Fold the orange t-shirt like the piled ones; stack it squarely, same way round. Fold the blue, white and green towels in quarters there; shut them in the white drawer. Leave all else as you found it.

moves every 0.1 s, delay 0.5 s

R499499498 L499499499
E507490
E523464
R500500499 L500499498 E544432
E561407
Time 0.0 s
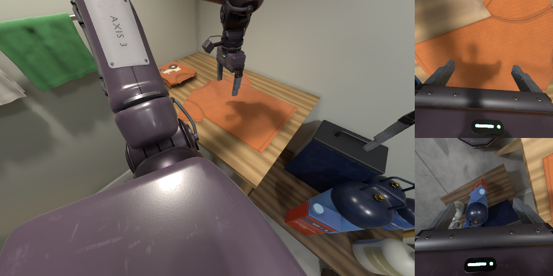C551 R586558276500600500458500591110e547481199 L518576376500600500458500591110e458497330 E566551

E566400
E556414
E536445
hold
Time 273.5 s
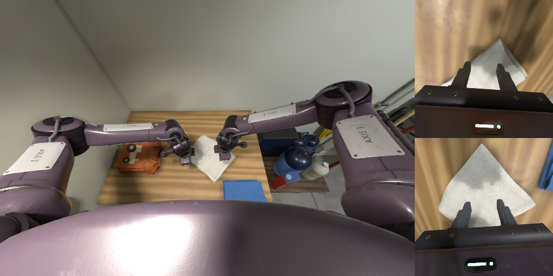C558 R518675333494599516516517403049e577559308 L474675326500598518484483597049e407576296 E500558

R499500513498486498500 L511501497497487499500
R499501512498487498503 L511501497497487498503
R498501511498488499500 L511501497498487498500
R498501509498488499500 L510501497498488498500
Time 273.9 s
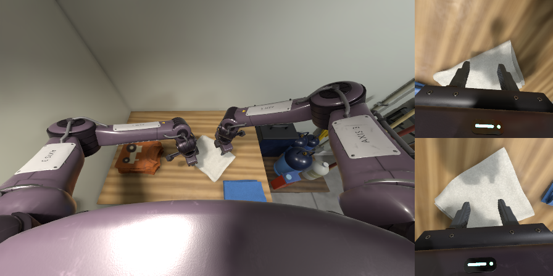C558 R518676341493599508539510409053e575559309 L478676324500599511461490592053e412579297 E500558

R498501508498489498500e483509500 L509501498498489499500
R498502508499490498500e485512499 L509501499499490499500
R499502507499491499500e488511498 L509502499499491499500
R499501505499493499500e488508498 L508501499499493499500
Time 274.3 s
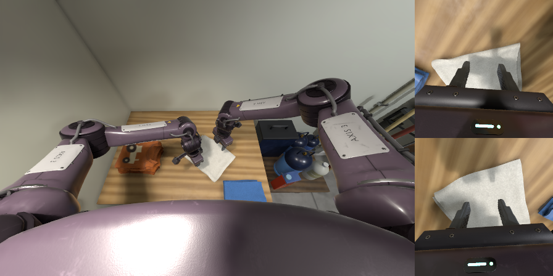C558 R517676347495600502558505419053e567559310 L483676323500600506442495581053e417582298 E500558

R500500502500496499500 L504500499500496499500
hold
hold
L500499499500500500500
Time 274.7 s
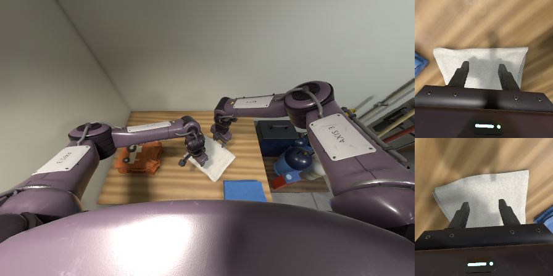C558 R516677352497600498572501431056e560563310 L488677323501600503427499569056e421585298 E500558

L500500499
R500503499 L500503499
R500507499 L500507499
R500510498500499500500 L500510499500499500500
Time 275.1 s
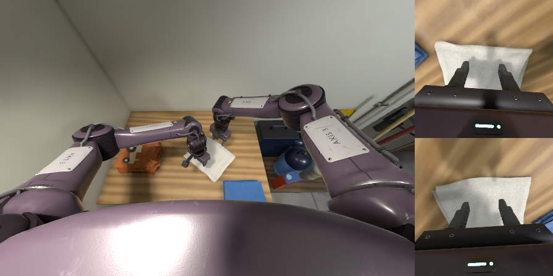C558 R516678353498600497576500435056e559563310 L490678323502600503424500565056e421586298 E500558

R500511499 L500512499
R499513499500499500500 L501513498
R499514499e490519495 L501514498e506503500
R500515499 L501515499500499500500e507503500
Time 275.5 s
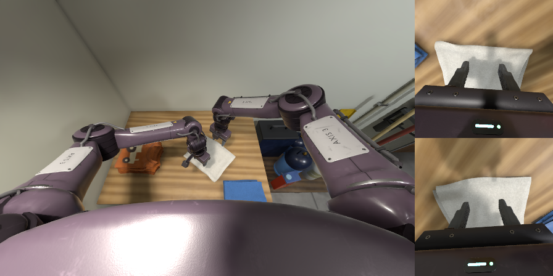C558 R516678354498600498576500435056e558564310 L490678323502600503424500565056e421586298 E500558

R500515498500499500500 L500515500e507505499
R499514499 L500515499e506506498
R499514499 L500515498501499500500e506506498
R500513498501499500500 L500513498
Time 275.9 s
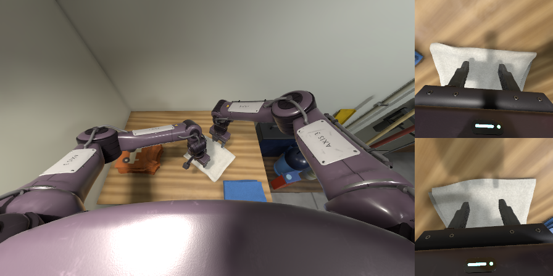C558 R516684353498600497577500436056e555568309 L490684323502600503423500564056e423588297 E500558

R500512498e487518491 L500512499
R500510498 L500510499
R501508497500500500500 L500508498500499500500
R501504498 L500505499
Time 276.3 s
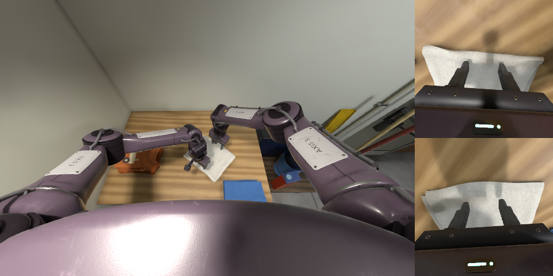C558 R515691354498600497577499437056e551575307 L490691323502600502423500564056e425590296 E500558

hold
R501502498
hold
R501501498500500500490 L500502498499500500490
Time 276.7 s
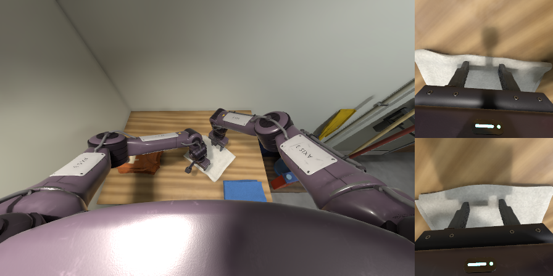C558 R515697354498600497578500437056e547581304 L490697323502600503422500563056e427592295 E500558

R501501498500500500490 L500502498500500500490
R501502498500500500490 L500503499500500500490
hold
R501501497500500500503
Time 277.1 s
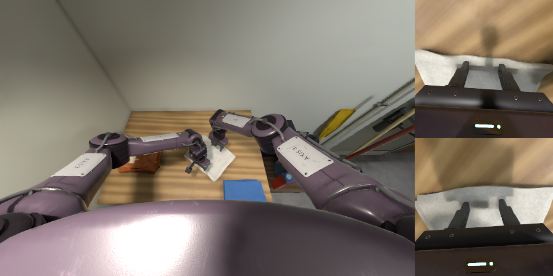C558 R515698355498600498578500438055e545582304 L490697324502600503422500562056e428593296 E500558

L500502498500500500503
hold
R501502497500500500490 L499503498500500500490
R501502497500500500490 L499502498500500500490
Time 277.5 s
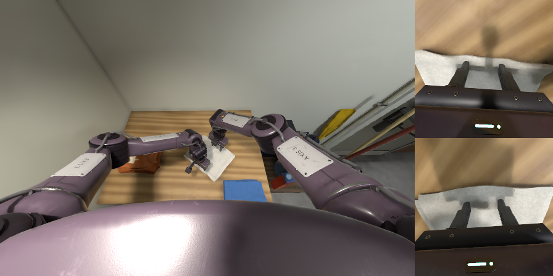C558 R515698355498600498578500438046e545582304 L490697324502600503422500562049e428593296 E500558

R501501497499500500490 L499502498500500501490
hold
R501502497500500500503
L499502499499500500490
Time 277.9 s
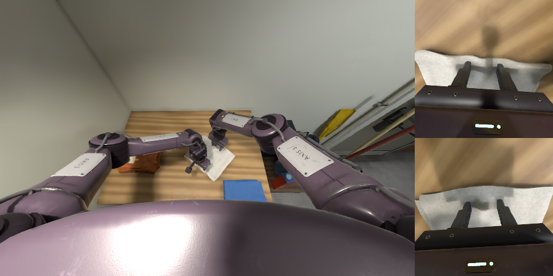C558 R515698355498600498578500438049e545582304 L490697324503600503422500562049e427593296 E500558

R501501497500500500494
R501501497500500500490 L500503499500500500503
R501502497500500500490
R501502497500500500490
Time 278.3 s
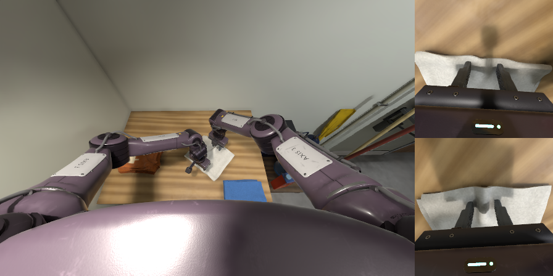C558 R515698355498600497578500438039e545582304 L490697323502600503422500562042e428593296 E500558

R501501497500500500490
R501501497500500500503
hold
hold
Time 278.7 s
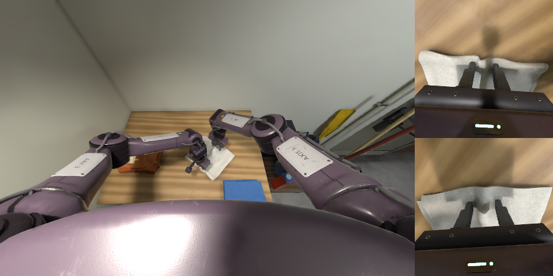C558 R515698355498600498578500438042e545582304 L490697324502600503422500562032e428593296 E500558

R501502497499500500496 L499502499500500500490
L499502499500500500490
L499503499500500500490
hold
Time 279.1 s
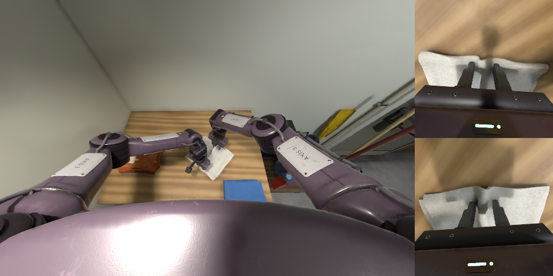C558 R515698355498600498578500438032e545582304 L490697324502600503422500562035e428593296 E500558

R502501497500500500490
hold
R501502497500500500503
R501502497500500500494 L500502498500500500493
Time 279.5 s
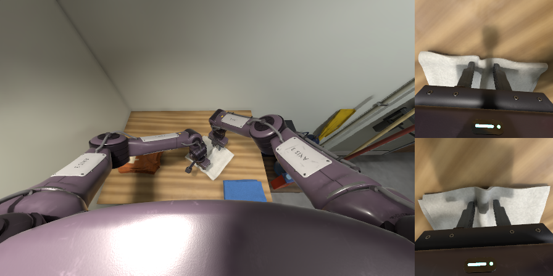C558 R515698355498600497578500438035e544582304 L490697324502600503422500563033e428593296 E500558

hold
hold
R502501497500500500490 L499503498500500500504
hold
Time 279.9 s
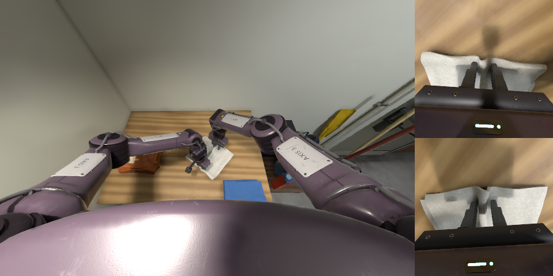C558 R515698355498600497578500438025e545582304 L490697324503600503422500563026e427593296 E500558

R502502497500500500503
R501502497500500500494 L499502498499500501492
L499502498499500501490
L499503499500499500490
hold
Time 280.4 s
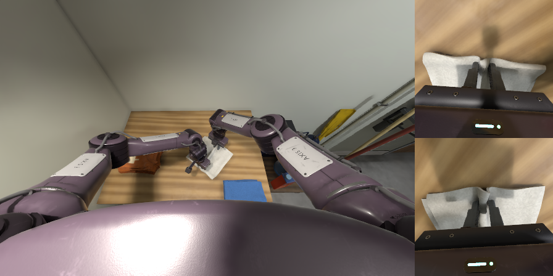C558 R515697355498600497578500438018e545582304 L490697324503600503422500563020e427593296 E500558

hold
hold
hold
hold
